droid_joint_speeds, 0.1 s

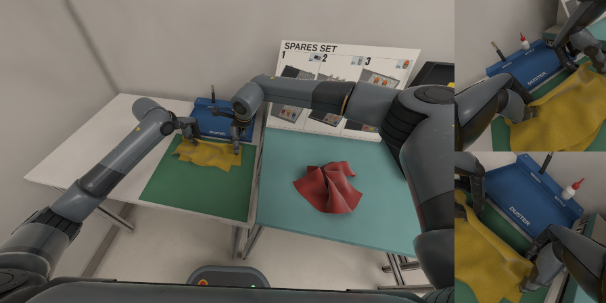R joints 85 43 -86 80 -97 66 -121, 567 -10 774, -36 7 -93, 93 -2 -36, 31, tips 8 -1 123, 23 44 119, 6 50 118, -14 43 56. L joints 25 42 -24 111 52 -71 27, 583 141 776, -12 -25 -96, -94 35 3, 0, tips 16 -36 124, 24 -51 125, 6 -48 125, -14 -42 57. Torso joints 507. Base. Head 2 50. Camera 127 3 1257, 64 2 -77, 3 -100 0

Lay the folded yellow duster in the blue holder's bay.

[0.15, 0.06, -0.13, 0.38, -0.50, -0.11, 0.78, 0.68, 0.000, 0.000, 0.000, 0.000, 0.000, 0.000, 0.000, 0.000, 0.000, 0.000, 0.000, 0.000, -0.01, 0.01, 0.01, 0.02, 0.00, 0.00, 0.00, 1.00, 0.000, 0.000, 0.000, 0.000, 0.000, 0.000, 0.000, 0.000, 0.000, 0.000, 0.000, 0.000, 0.000, 0.000, 0.000, 0.00, 0.00, 0.00]
